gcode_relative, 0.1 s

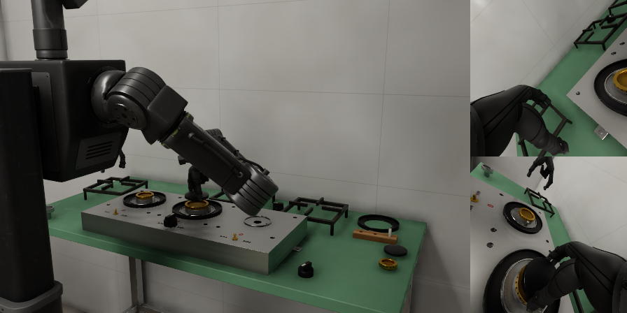R 469 -70 116, 0 0 -100, 65 76 0, 66, tips 14 -3 105, 20 76 106, 5 76 106, -8 36 47, -19 35 42. L 494 293 151, 0 0 -100, -99 14 0, 68, tips 13 1 105, 20 -79 105, 5 -79 105, -8 -34 55, -18 -33 50. Base. Camera -585 -784 521, 85 47 -22, 48 -88 -1

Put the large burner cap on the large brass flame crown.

T1 G91 G1 X0.0 Y0.0 Z0.0 A0.0 B0.0 C0.0 S52.0
T1 M100 (thumb) -1.6 -0.2 0.0
T2 G91 G1 X0.0 Y0.0 Z0.0 A0.0 B0.0 C0.0 S68.3
